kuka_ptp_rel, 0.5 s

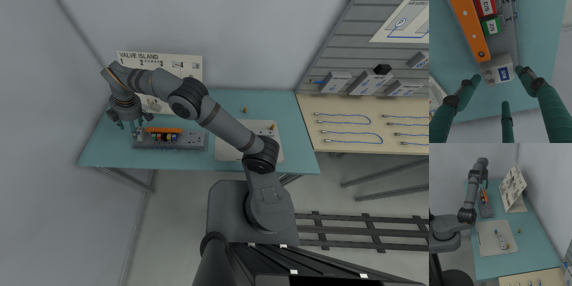R joints -9 -61 50 48 -13 74 -73, 378 577 85, 0 34 -94, -87 -47 -17, 74. Torso joints 682. Base. Camera 6 172 645, 49 2 -87, 4 -100 0

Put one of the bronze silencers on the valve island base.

PTP_REL {A1 11.45, A2 -10.16, A3 -13.29, A4 11.23, A5 -5.62, A6 -1.10, A7 -0.28}
GRIP(67.0)
